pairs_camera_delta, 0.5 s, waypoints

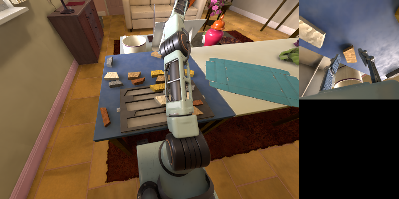R 98 -381 757, -24 47 85, -47 71 -53, 70. Base. Camera 1252, 0 -59 -81

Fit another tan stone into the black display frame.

position x=+0 y=+0 z=+3 rotation rx=+0.6 ry=+0.1 rz=+0.1 | base forward=+0 left=+0 turn_left=+0.0
